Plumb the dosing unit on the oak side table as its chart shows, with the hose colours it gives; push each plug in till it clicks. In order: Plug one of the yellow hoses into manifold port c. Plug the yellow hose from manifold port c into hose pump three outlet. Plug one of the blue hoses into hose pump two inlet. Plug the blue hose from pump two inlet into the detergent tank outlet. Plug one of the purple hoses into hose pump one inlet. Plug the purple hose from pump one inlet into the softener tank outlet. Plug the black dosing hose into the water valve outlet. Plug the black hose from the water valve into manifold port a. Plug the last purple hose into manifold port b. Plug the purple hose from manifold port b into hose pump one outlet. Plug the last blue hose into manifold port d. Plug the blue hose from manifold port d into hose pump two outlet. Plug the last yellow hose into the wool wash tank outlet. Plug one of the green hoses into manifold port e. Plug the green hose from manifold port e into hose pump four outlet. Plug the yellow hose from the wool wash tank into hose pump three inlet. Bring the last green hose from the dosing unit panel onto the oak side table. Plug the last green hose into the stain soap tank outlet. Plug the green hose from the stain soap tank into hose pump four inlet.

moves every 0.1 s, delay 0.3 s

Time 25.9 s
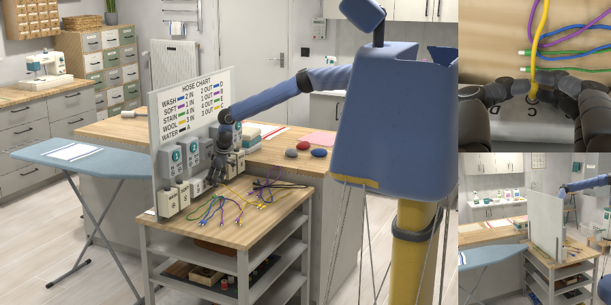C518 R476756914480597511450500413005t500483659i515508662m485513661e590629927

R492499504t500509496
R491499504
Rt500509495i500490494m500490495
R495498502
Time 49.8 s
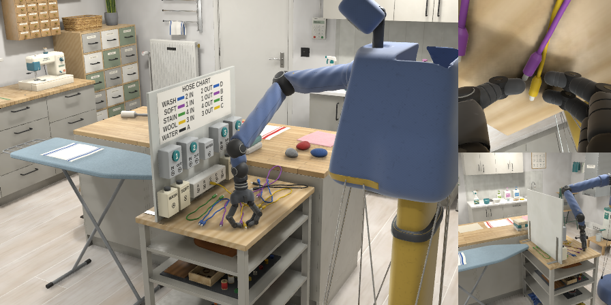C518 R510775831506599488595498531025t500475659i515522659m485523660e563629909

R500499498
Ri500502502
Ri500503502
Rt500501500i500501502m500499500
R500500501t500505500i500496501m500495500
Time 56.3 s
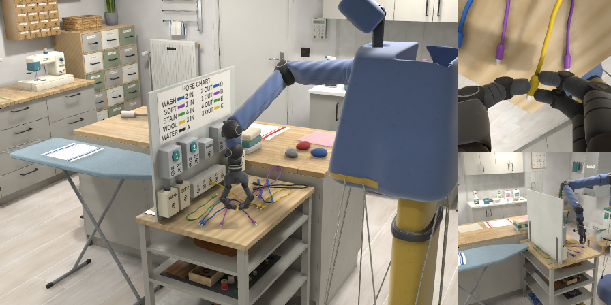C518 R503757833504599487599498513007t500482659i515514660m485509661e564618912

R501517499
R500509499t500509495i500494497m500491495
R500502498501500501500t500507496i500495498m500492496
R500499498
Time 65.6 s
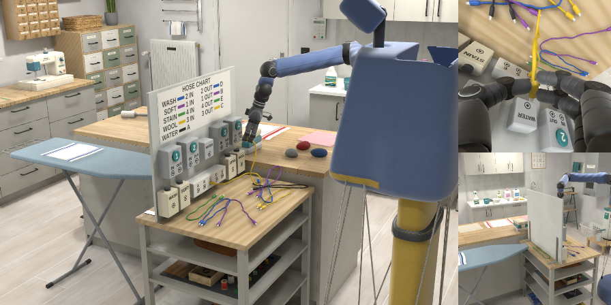C518 R518700920469595500494498400005t500484659i515511661m485513660e647599947

R482520529500517493500
R470525524499516493500
R467527518499511495500
R470523514501507497500
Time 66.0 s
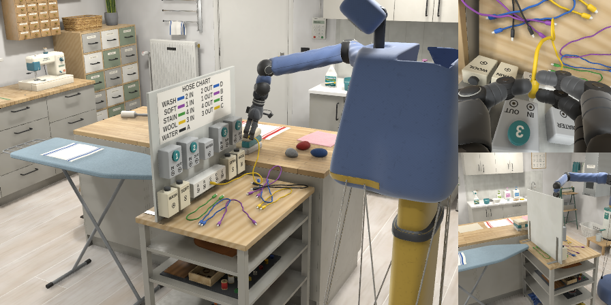C518 R519703936478597506468499405005t500484659i515511661m485513660e639599946

R478518511e470507493
R483512508
R491506504
hold
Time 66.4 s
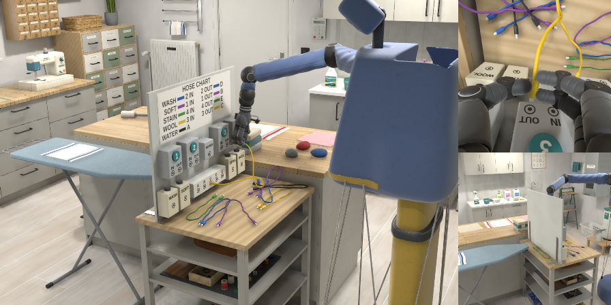C518 R506715945486599507454500411005t500484659i515511661m485513660e622603943

R499498499t500508495i500492496
Rt500507496i500493496m500493497
hold
hold
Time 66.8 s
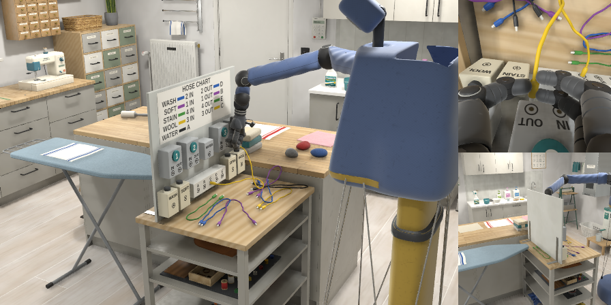C518 R503717947486599508454500411005t500484659i515511661m485513660e619604942

hold
hold
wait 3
R497498500500500502500
R493498502501500503500
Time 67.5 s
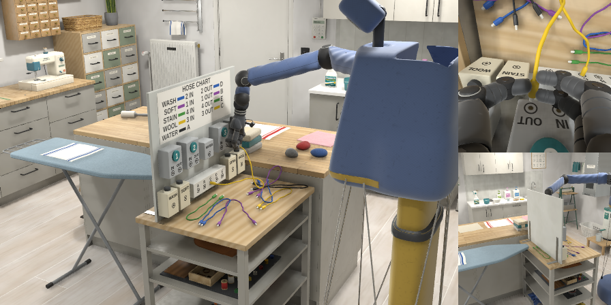C518 R502717947486599508454501411005t500484659i515511661m485513661e619604942

R492498503
R492498502
R494498502
R495498502
R496498502
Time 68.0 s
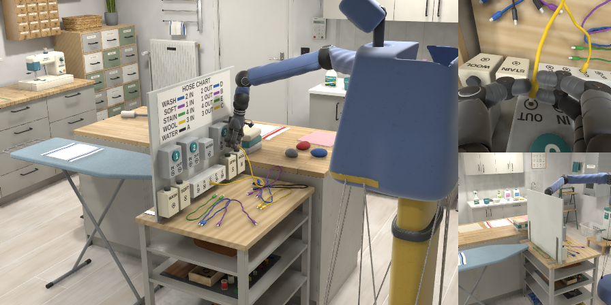C518 R500717948483598509454500411005t500484659i515511661m485513661e618605942

R497498501
Rt500509495i500492496m500492496
R498498500
Rt500510494i500491495
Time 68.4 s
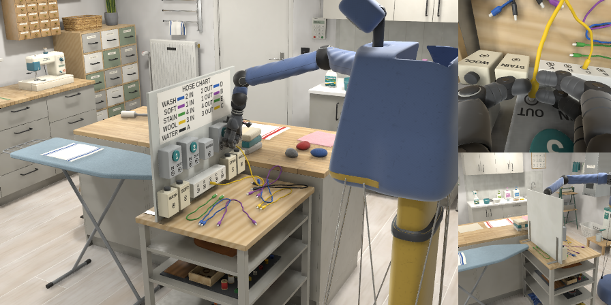C518 R498717949483598508454500411005t500484659i515511661m485513661e617605941

hold
hold
R498498500
R496498501t500515491i500487492m500487493
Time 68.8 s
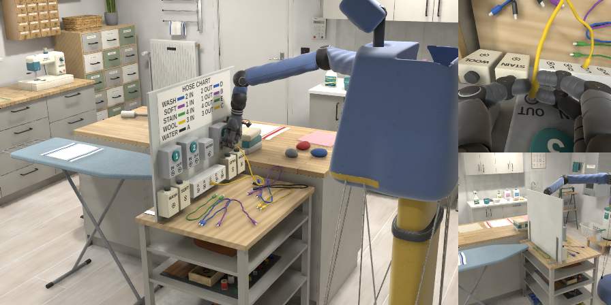C518 R497717950483598509455500411005t500484659i515511661m485513661e616605941

R494498502t500521486i500482489m500482490
R493497503m500482489
R491497503i500482489
R490498504m500481489
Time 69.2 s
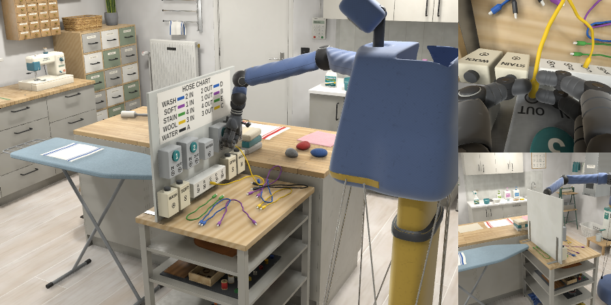C518 R497717950483598509455500411005t500484659i515511661m485513660e615605941

Rt500521485
R493498502501500501500
hold
hold
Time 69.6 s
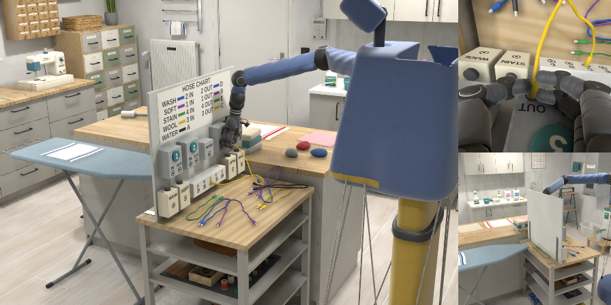C518 R496717951483598509455500411004t500485659i515510660m485513660e614605940

R497498500t500521486
R501498498t500514490i500489493m500488493
R502498497t500501497i500503497m500501497
Rt500491501i500512499m500510499
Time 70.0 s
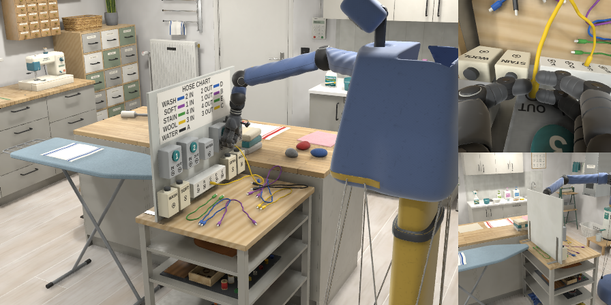C518 R496717951483598509455500411004t500485659i515510660m485513660e615605941

R503497495t500489502i500513500m500512500
R506496493t500489502i500512500m500512501
R510497493t500496500i500505501m500506501
R511497493t500500499m500501501
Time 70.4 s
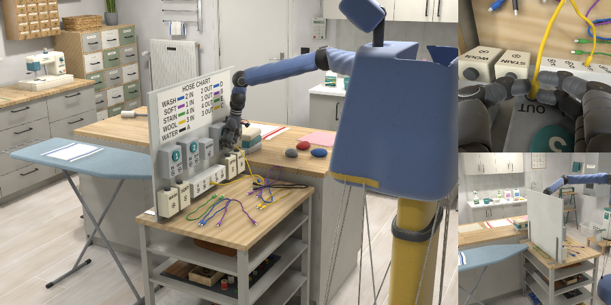C518 R496718951482598509455500411009t500483658i515515659m485514658e615605941

R511495493i500499500
R509493492i500499500
R506494495m500499500
hold
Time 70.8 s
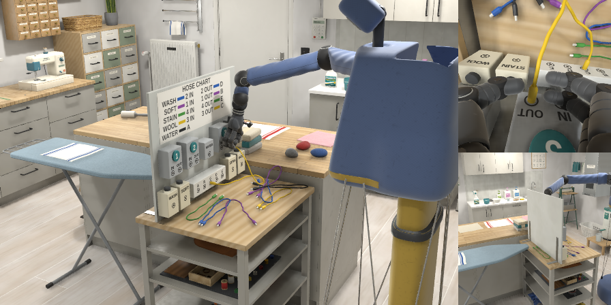C518 R500717948482598509455500411028t500474659i515524660m485525660e620605942

hold
hold
hold
hold
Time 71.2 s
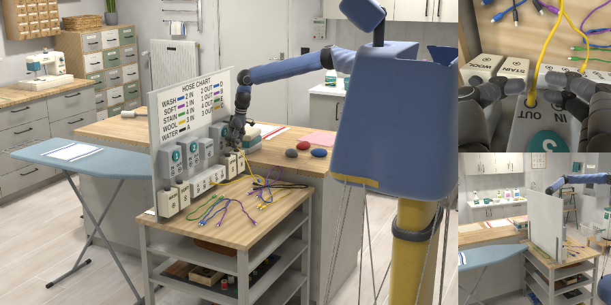C518 R502715947482598509455500411027t500475659i515524660m485524660e621605942

R501497498
hold
hold
hold
R506488494t500491500i500508500m500508500
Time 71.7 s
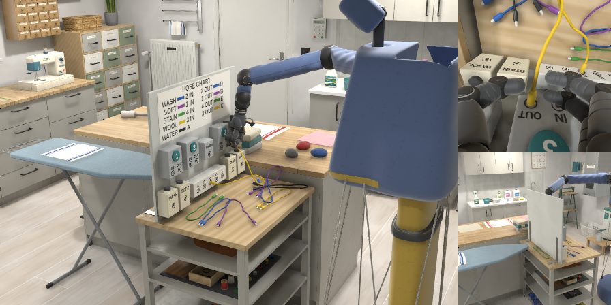C518 R502715947483598509455500411026t500475659i515524660m485524660e622604943

R510479487500498500500t500487505i500517510m500517509e508490503
R503482472499490500500t500482514i500519516m500519516e502490501
R491492458499482499500t500484516e487497498
R481501451500478499500i500507508m500507508e476503495
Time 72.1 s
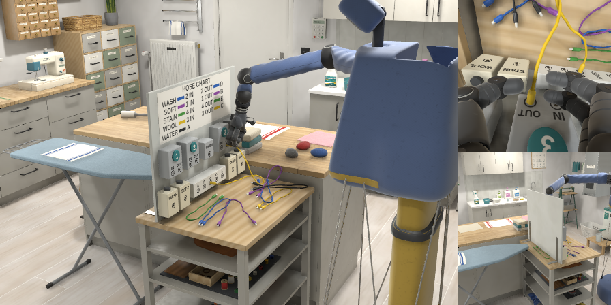C518 R504711945482598509456500410040t500468660i515530662m485531662e624602943

R477509450500476499500t500495505i500505504m500505504e471504493
R479516452500476499500e470507492
R480518454500476499500m500502501e470509492
R481521454499476499500t500499500
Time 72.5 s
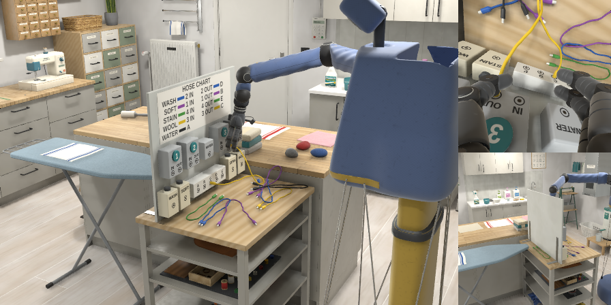C518 R497712926482598503485500401071t500452677i515546677m485546677e616601941

R481522454499476500500t500499500
R480522455500477500500
R481523454500477500500e464511484
R480523454500476500500e463510482
